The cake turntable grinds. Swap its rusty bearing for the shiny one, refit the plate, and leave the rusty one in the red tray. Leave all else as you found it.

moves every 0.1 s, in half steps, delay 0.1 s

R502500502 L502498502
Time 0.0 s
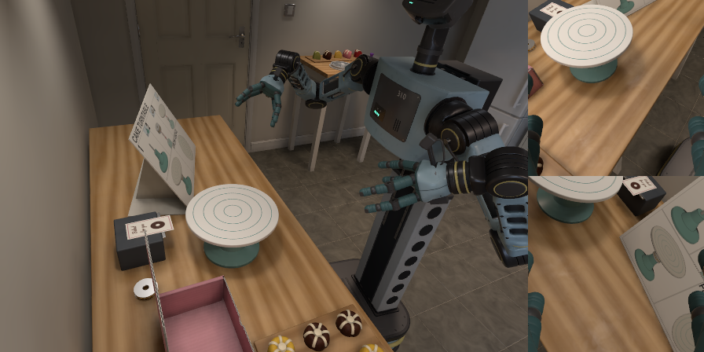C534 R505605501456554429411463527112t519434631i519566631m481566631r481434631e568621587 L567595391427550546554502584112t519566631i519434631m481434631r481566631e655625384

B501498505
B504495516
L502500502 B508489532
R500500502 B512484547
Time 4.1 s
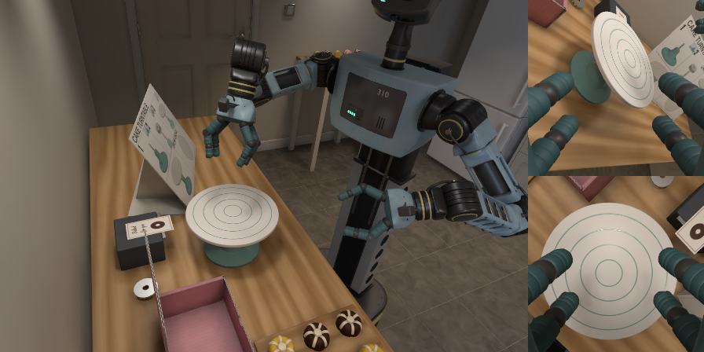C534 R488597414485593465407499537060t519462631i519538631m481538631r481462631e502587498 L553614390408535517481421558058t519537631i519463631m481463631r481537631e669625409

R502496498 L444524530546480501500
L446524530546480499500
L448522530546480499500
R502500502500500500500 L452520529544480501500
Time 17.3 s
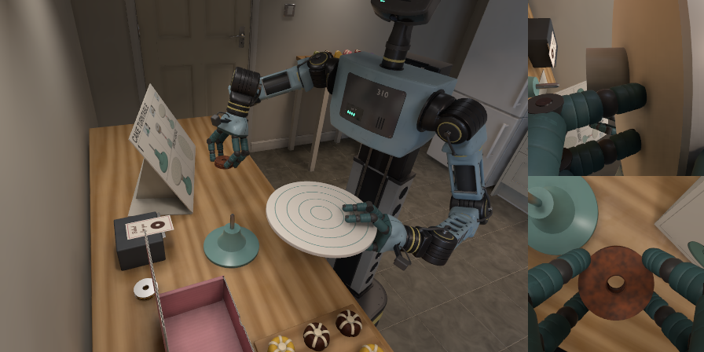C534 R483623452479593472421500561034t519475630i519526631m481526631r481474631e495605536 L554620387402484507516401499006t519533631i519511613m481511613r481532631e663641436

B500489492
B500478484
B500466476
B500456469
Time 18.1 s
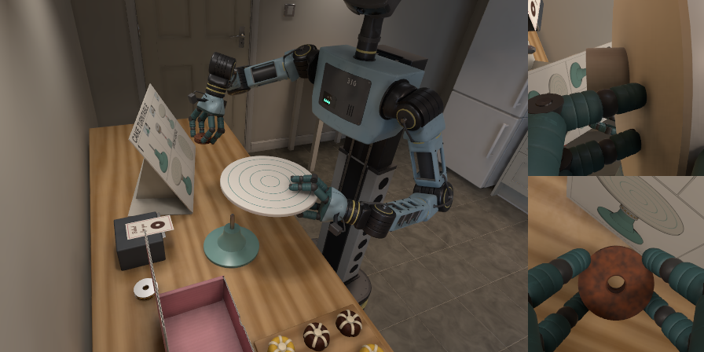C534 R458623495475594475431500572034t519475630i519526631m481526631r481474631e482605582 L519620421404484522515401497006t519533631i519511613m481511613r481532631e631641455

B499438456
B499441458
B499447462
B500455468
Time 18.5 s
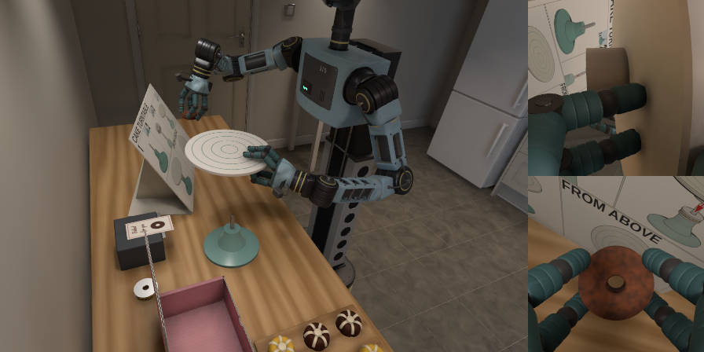C534 R444623532472593478439500579034t519475630i519526631m481526631r481474631e479605610 L496620451407484533515401495006t519533631i519511613m481511613r481532631e614641469

B500464475
B500475482
B500487490
Rt499514496i501475491m501475491r501525491
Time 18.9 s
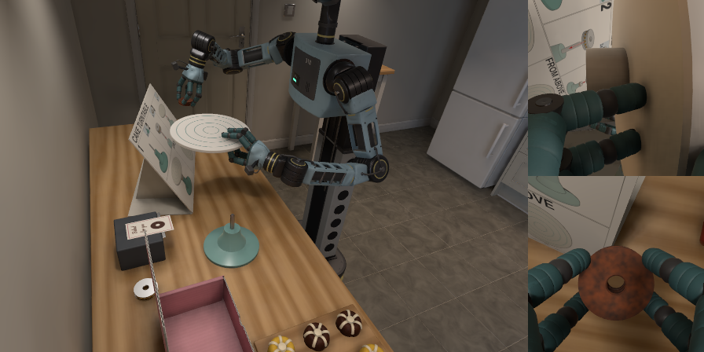C534 R437623558470593480446501584034t519475630i519526631m481526631r481474631e477605632 L482620473410484540514401494006t519533631i519511613m481511613r481532631e601641482

hold
hold
hold
hold
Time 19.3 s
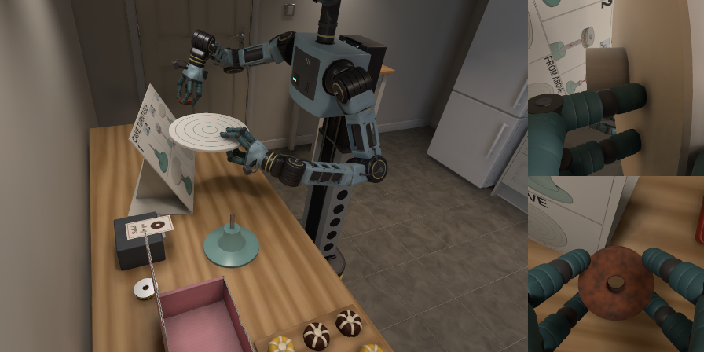C534 R437623558470594481446500584035t519475630i519526631m481526631r481474631e478605634 L482620473410484541515401494006t519533631i519511613m481511613r481532631e601641482

R486506520500506500500
R470514535500510500500
R450526552500518500500
R434532567500522500500
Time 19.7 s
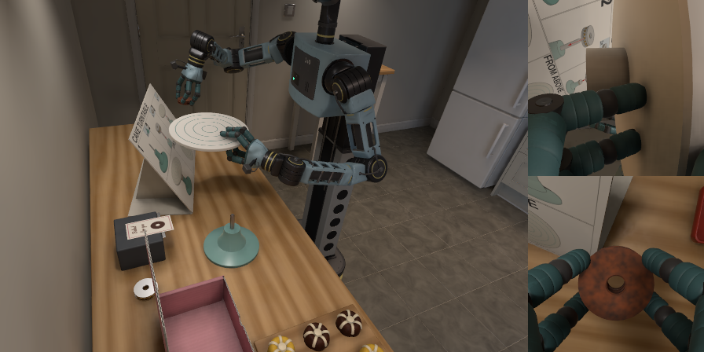C534 R434624562470594482449500586035t518475630i519526631m481526631r481474631e478605636 L482620474410484541515401494006t519533631i519511613m481511613r481532631e601641482

R424538578500526500500
R420540583500528500500
R417542587500528500500
R418542585500528500500
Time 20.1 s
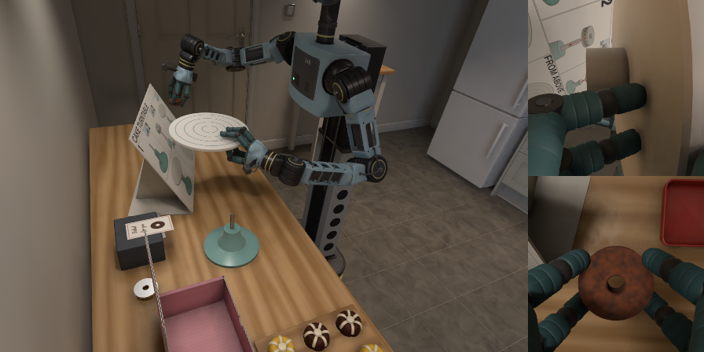C534 R421631574468594486462501592035t518475630i519526631m481526631r481474631e480605641 L482620474410484541515401494006t519533631i519511613m481511613r481532631e601641482

R420542583500528500500
R424538578502526500500
R436532567502524502500
R449524554502518502500
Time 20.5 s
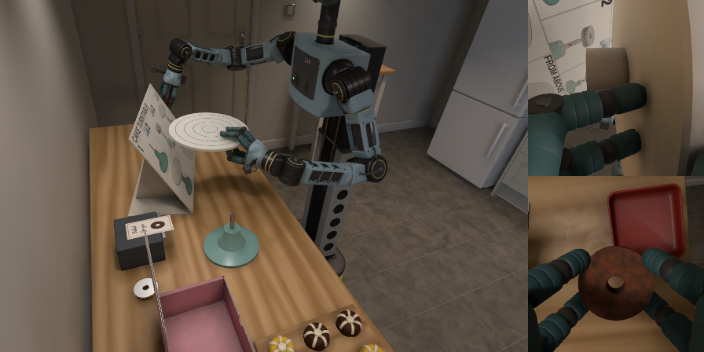C534 R409637586468594491475501597035t518475630i519526631m481526631r481474631e481605642 L482620474410484541515401494006t519533631i519511613m481511613r481532631e601641482

R470514535500512502500
hold
hold
R502498502
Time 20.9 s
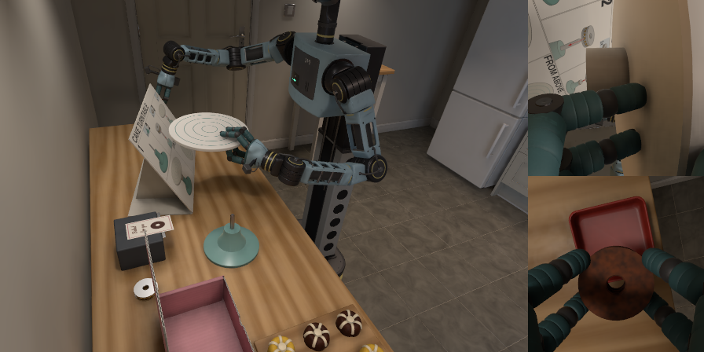C534 R402641593467594494483501599035t518475630i519526631m481526631r481474631e481604642 L482620474410484541515401494006t519533631i519511613m481511613r481532631e601641482

hold
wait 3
R504496496
hold
hold
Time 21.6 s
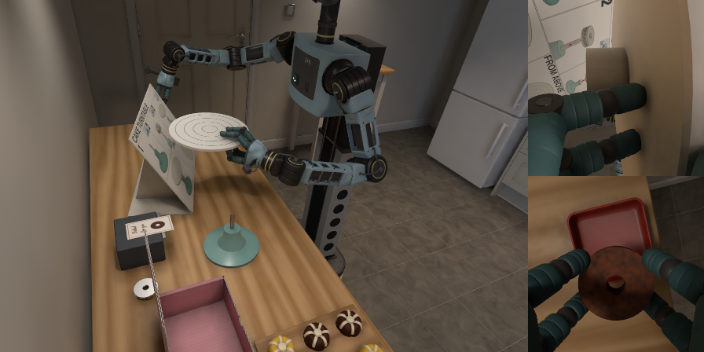C534 R402641593466594494483501599035t518475630i519526631m481526631r481474631e481604642 L482620474410484541515401494006t519533631i519511613m481511613r481532631e601641482

hold
hold
R494516497501500494500
R485538494504500486500
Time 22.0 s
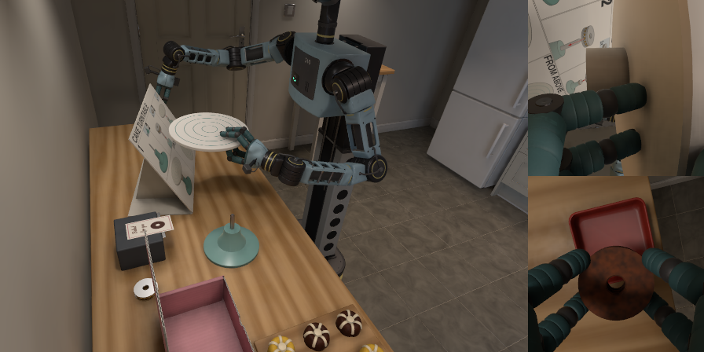C534 R402642592467594494483501599035t518475630i519526631m481526631r481474631e480604641 L482620474410484541515401494006t519533631i519511613m481511613r481532631e601641482

R473566491504500480500
R467582490505498476500
R473588491504498480500
R483582494504500484500
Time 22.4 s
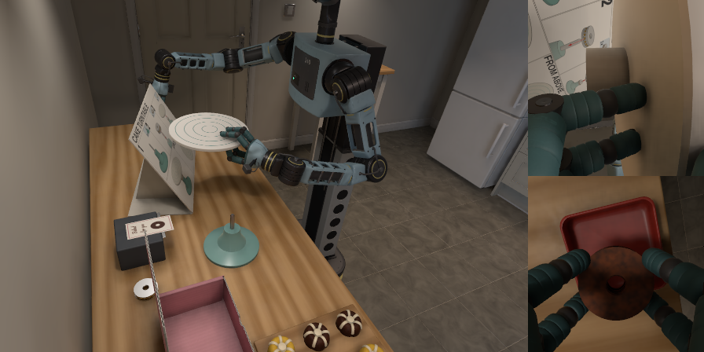C534 R397654591479598496483501598035t518475630i519526631m481526631r481474631e476605630 L482620474410484541514401494006t519533631i519511613m481511613r481532631e601641482

R492566497503500492500
R498550500
R500538502
R502528502
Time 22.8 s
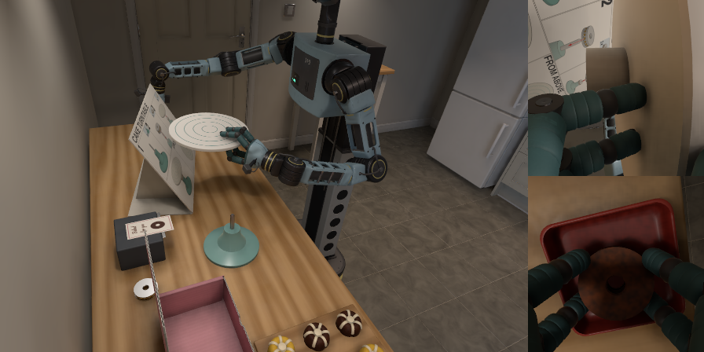C534 R395664590483598497483500598035t518475630i519526631m481526631r481474631e475606623 L482620474410484541515401494006t519533631i519511613m481511613r481532631e601641483

R504518502
hold
hold
hold
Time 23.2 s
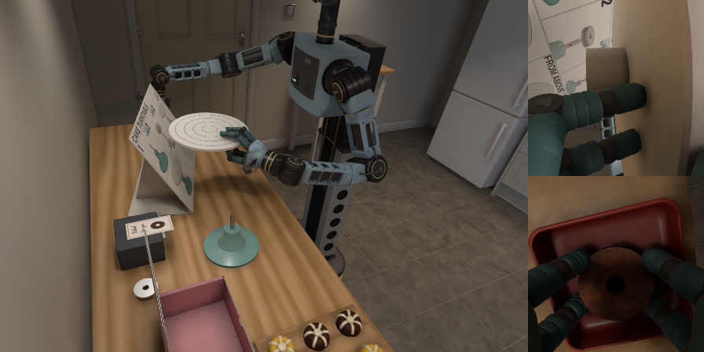C534 R395667590482598497483500598035t518475630i519526631m481526631r481474631e475606623 L482620474410484541515401494006t519533631i519511613m481511613r481532631e601641482

R502500500t500507498i500487496m500487496r500513496
Rt500501500i500501500m500501500r500501500
Rt500498500i500502500m500502500r500498500
Rt500496500i500504500m500504500r500496500
Rt500494500i500505500m500505500r500494500
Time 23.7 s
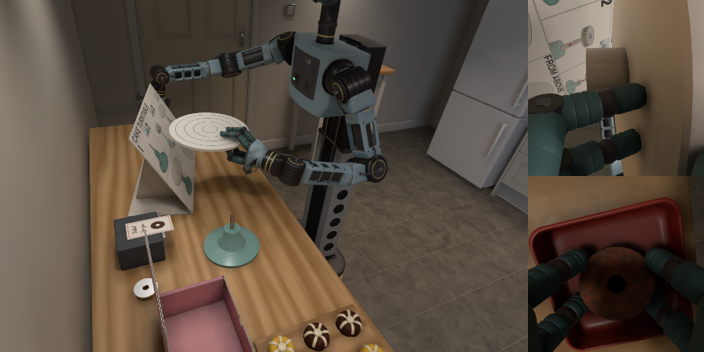C534 R395667590483598497483500598039t519473630i519529631m481529631r481473631e475606623 L482620474410484541515401494006t519533631i519511613m481511613r481532631e601641482

Rt500495500m500505500r500493500
Rm500505500r500492500
Rt500499501m500505501r500492501
R504486500t500499501
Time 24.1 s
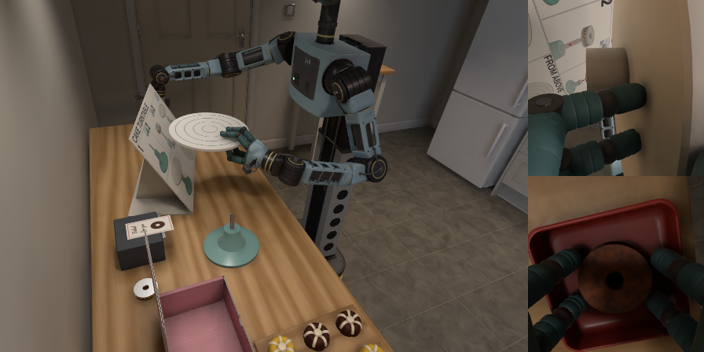C534 R395667590483598497483500598048t519468630i519532631m481532631r481469630e475606623 L482620474410484541515401494006t519533631i519511613m481511613r481532631e601641482

R504462500500500504500r500493501
R504430502499500508500m500499500r500494500e503494527
R503402506497498510500r500497500
R506384515497494512500r500502500
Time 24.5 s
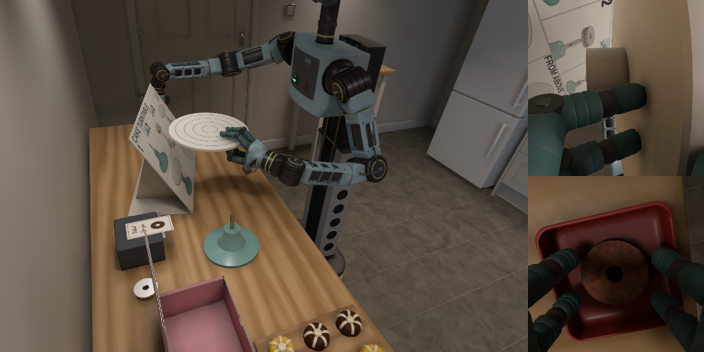C534 R395660590480598497482500598050t519467631i519533631m481535631r481463631e476605627 L482620474410484541515401494006t519533631i519511613m481511613r481532631e601641482

R507376525497490512500r500504500
R510374535497486510500m500499500r500504500
R513374544497484510500
R514374550497482508500
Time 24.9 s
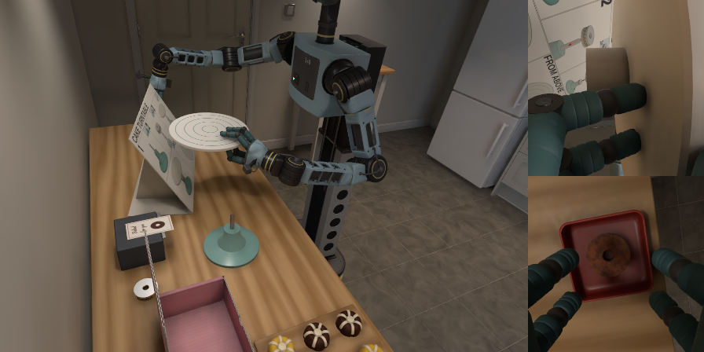C534 R396640594474596494477500597050t519467631i519533631m481534631r481466631e476600636 L482620474410484541515401494006t519533631i519511613m481511613r481532631e601641483

R516376554497480508500
R514378554497480508500
R514382552497480510500
R513392548497482508500e503466523
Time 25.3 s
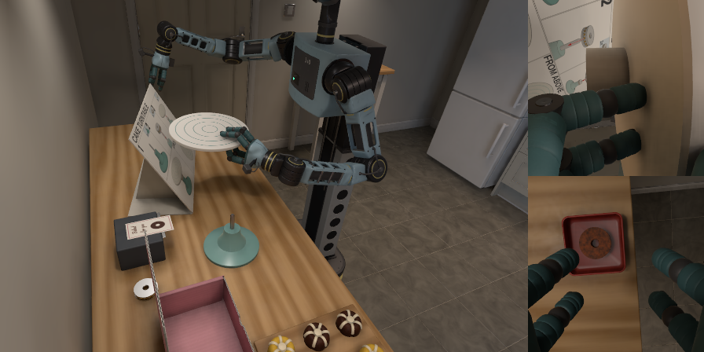C534 R398620602470595489466501594050t519467631i519533631m481534631r481466631e478594643 L482620474410484541515401494006t519533631i519511613m481511613r481532631e601641483

R511408540497484506500e502472514
R509436527500490504500e499480506
R506462515500494502500e500488502
hold
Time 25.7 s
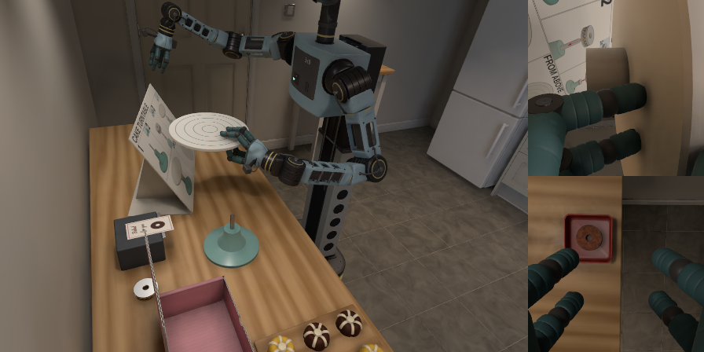C534 R399606608468594485459500591050t519467631i519533631m481534631r481466631e478590646 L482620474410484541515401494006t519533631i519511613m481511613r481532631e601641482

hold
hold
hold
B501502503
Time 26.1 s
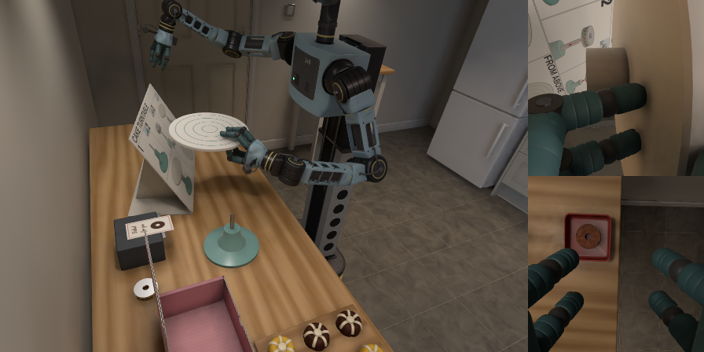C534 R399605609468594485458500591050t519467631i519533631m481534631r481466631e478590646 L482620474410484541515401494006t519533631i519511613m481511613r481532631e601641482

B504506510
B509513521
B514520533
R501498490 B518527543
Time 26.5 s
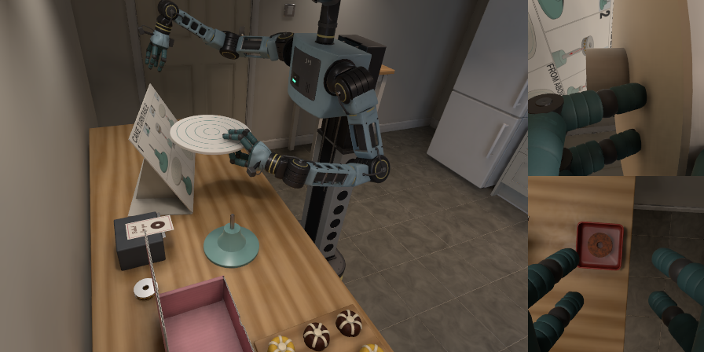C534 R395605593469593483453501588050t519467631i519533631m481534631r481466631e472590633 L486620464408484535515401495006t519533631i519511613m481511613r481532631e604641478

B521533552
B524538560
B526542567
B528545573
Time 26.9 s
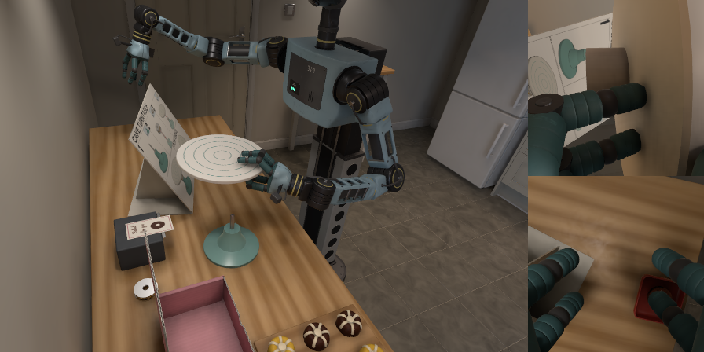C534 R389605549472594479440500580050t519467631i519533631m481534631r481466631e461590607 L498620435404484521515401497006t519533631i519511613m481511613r481532631e611641469

B529547577
B530549578
B530549578
B530548577
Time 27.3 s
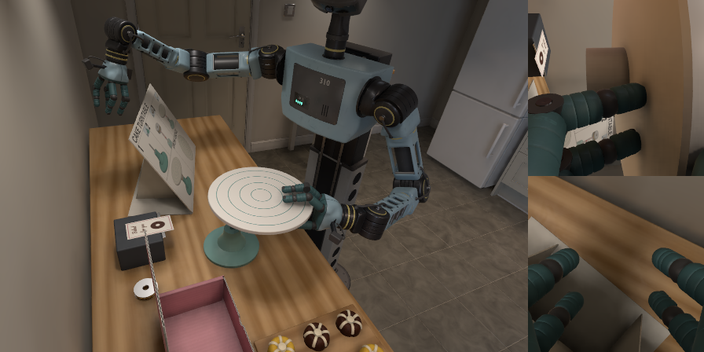C534 R393606483478594473423500564050t519467631i519533631m481534631r481466631e450590557 L525620397401484498516401501006t519533631i519511613m481511613r481532631e627641457

B529546574
B527544569
B524540563
B522534556
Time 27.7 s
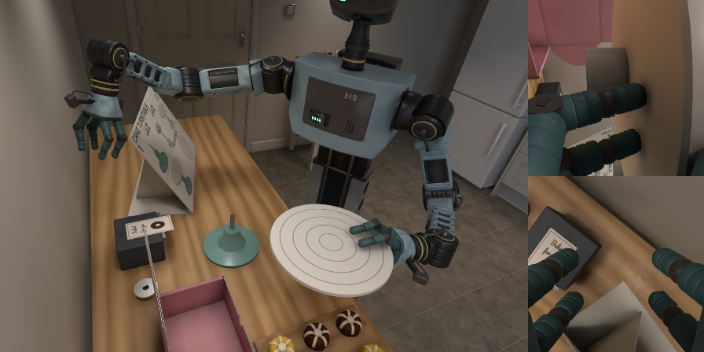C534 R411605422484594469411500546050t519467631i519533631m481534631r481466631e450590506 L559620367404484477515401504006t519533631i519511613m481511613r481532631e646641448

B519528547
B515522537
B510516526
B506509515
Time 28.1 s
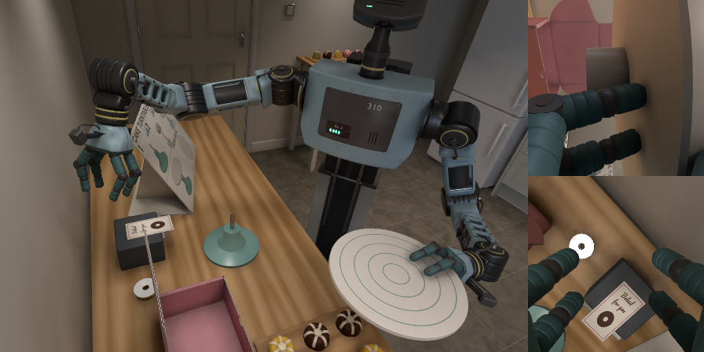C534 R430605386488594467406500533050t519467631i519533631m481533631r481466631e457590470 L584620352408484464515401506006t519533631i519511613m481511613r481532631e660641445

hold
hold
hold
hold
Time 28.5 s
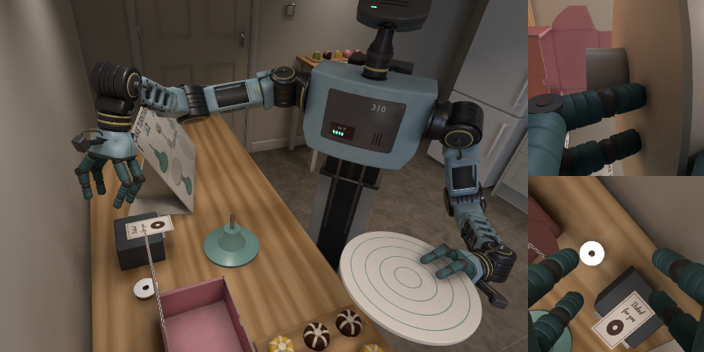C534 R430605385489594466405500532050t519467631i519533631m481533631r481466631e458590468 L585620353409484463514401507006t519533631i519511613m481511613r481532631e661641444

hold
hold
hold
hold
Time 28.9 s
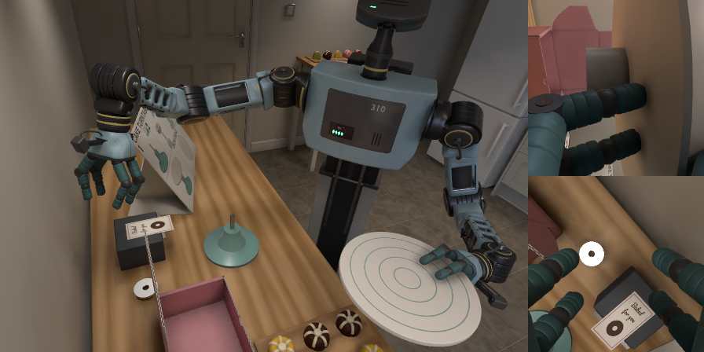C534 R431605385489594467405500532050t519467631i519533631m481533631r481466631e458590468 L585620352409484463514401506006t519533631i519511613m481511613r481532631e661641444

hold
hold
hold
R504522500500492500500t500497500i500504500m500503500r500497500
R506548501498482500500t500494500i500507500m500506500r500494500
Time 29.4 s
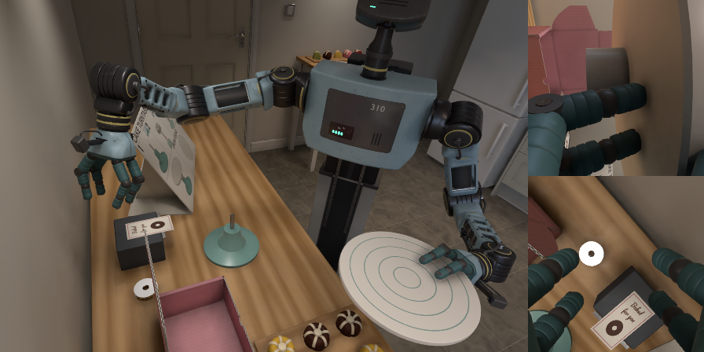C534 R430605385489594467405500532050t519467631i519533631m481533631r481466631e458590468 L585620352409484463514401506006t519533631i519511613m481511613r481532631e661641444

R508580499498470500500i500506500
R508600499498462502500
R510614499498456502500
R510620497498454502500
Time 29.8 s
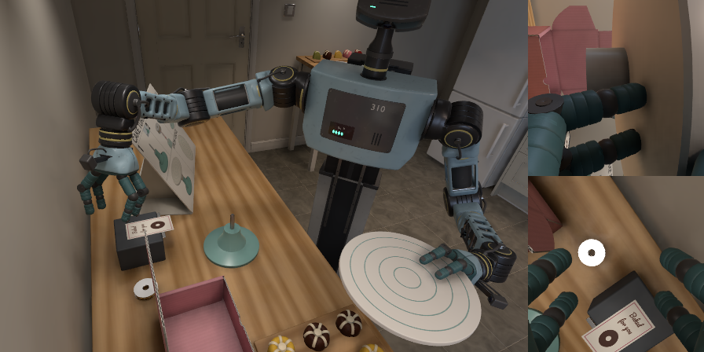C534 R432619384494593465401500516062t519461631i519539631m481539631r481461631e458596472 L585620352409484463514401506006t519533631i519511613m481511613r481532631e661641444

R515626496498458500500
R519628492498464500500
R526630487500476500500
R530628483502488500500
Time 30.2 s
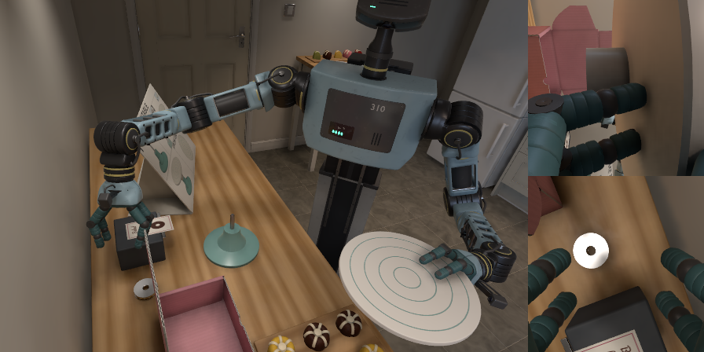C534 R434639383503593464400500493062t519461631i519539631m481539631r481461631e460602473 L585620352409484463514401506006t519533631i519511613m481511613r481532631e661641444

R534620482506500501500
R536610482508506501500
R532586488512508499500
R525562491514506498500
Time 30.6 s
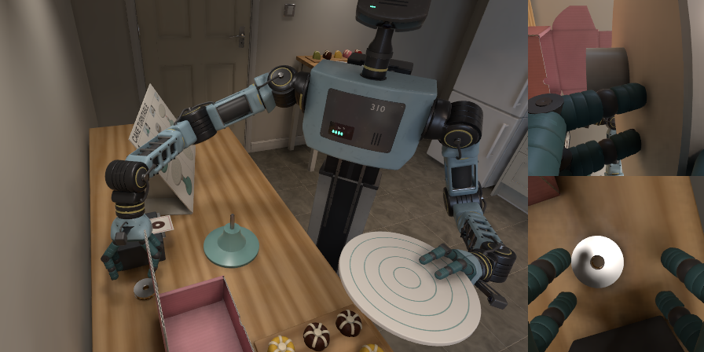C534 R439659379503594467400501491062t519461631i519539631m481539631r481461631e463608469 L585620352409484463514401506006t519533631i519511613m481511613r481532631e661641444

R517540496514504498500
R512526499512502499500
R508514501
hold
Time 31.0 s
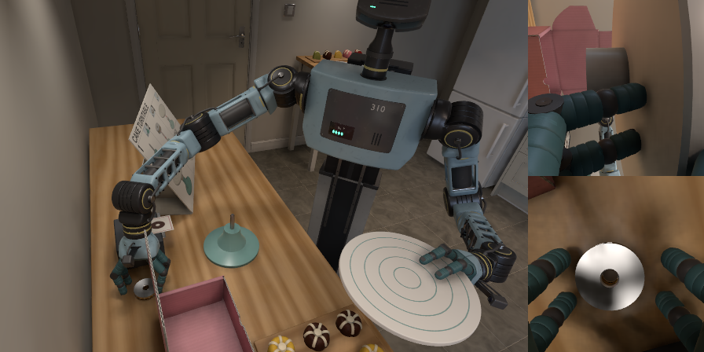C534 R442667378504597474400502494062t519461631i519539631m481539631r481461631e465609465 L585620352409484463514401506006t519533631i519511613m481511613r481532631e661641444

hold
hold
hold
hold
R498500502510500499500t500505500i500495500m500495500r500505500
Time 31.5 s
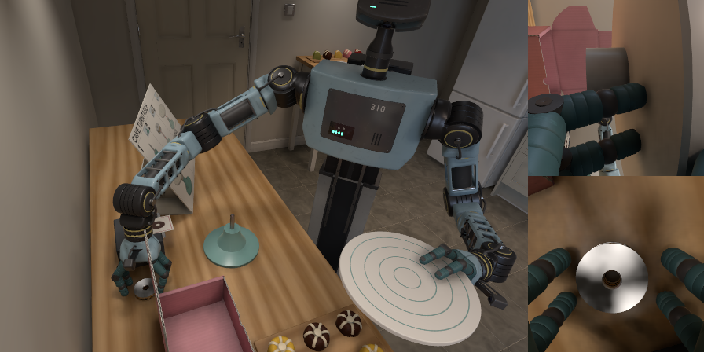C534 R442667378503597475400502494062t519461631i519539631m481540631r481461631e466609465 L585620352409484463514401506006t519533631i519511613m481511613r481532631e661641444

R496502502518500498500
R490504501522500501500t500505500i500495500r500505500
R486504502522500503500t500505500i500495500m500495500r500505500
R481504506520500502500t500501500i500496500m500495500r500504500
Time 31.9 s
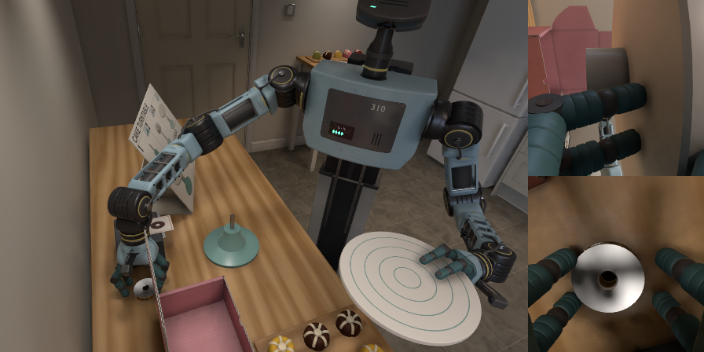C534 R441667378504599484400503494053t519465631i519535631m481536631r481465631e467608459 L585620352409484463514401506006t519533631i519511613m481511613r481532631e661641444

R479502510520500504500t500503499i500495499m500495499r500506499
R479502510520500504500t500510498i500486497m500487498r500515497
R481502510518500504500t500516496i500478494m500479495r500523494
R487500507512500503500t500510498i500485497m500486497r500515496
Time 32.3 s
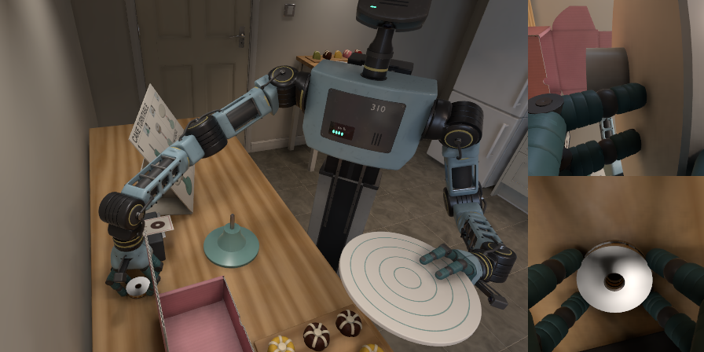C534 R437668379502600496400502494039t519471630i519527630m481526630r481474630e471604451 L585620352409484463514401506006t519533631i519511613m481511613r481532631e661641444

Rt500504500i500492499m500497500r500507499
Rt500501500i500496500m500501500r500502500
R502498504502500500500t500499500i500499500m500503500r500499500
Rt500498500i500501500m500504500r500498500
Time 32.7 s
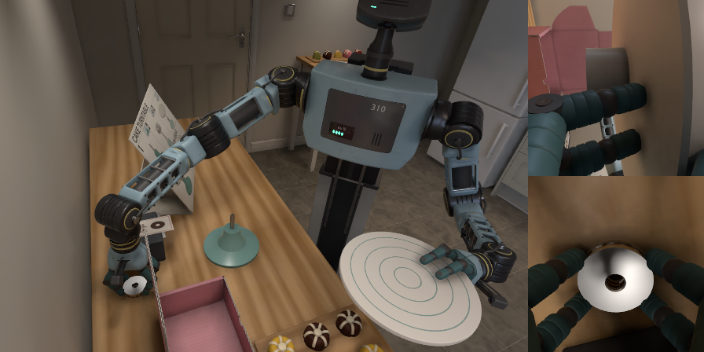C534 R436668380501600499400501494039t519472630i519528630m481526630r481474630e473602447 L585620352409484463515401506006t519533631i519511613m481511613r481532631e661641444

Rt500497500i500502500m500505500r500497500
Rt500497501i500503501m500505501r500497501
R502498504t500502500i500496500m500498500r500503500
Rt500513498i500482496m500483496r500518496
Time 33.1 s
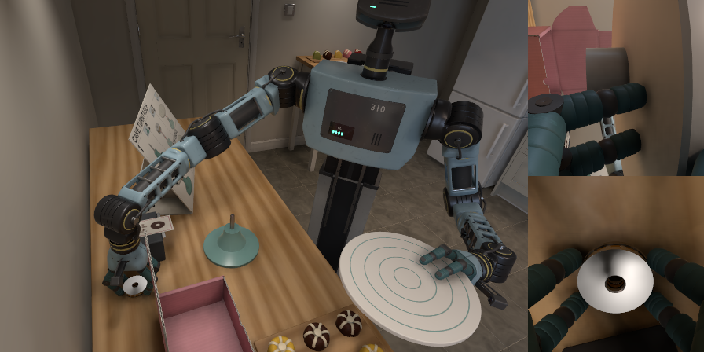C534 R436668380501600500400501494044t519469631i519529631m481530631r481471631e473602446 L585620352409484463514401506006t519533631i519511613m481511613r481532631e661641444

Rt500501500i500499500m500499500r500501500
Rt500499501i500500501m500501501r500500501
Rt500506499i500489498m500491499r500511498
Rt500514497i500479494m500480495r500521494
Rt500517495i500473490m500474491r500527490
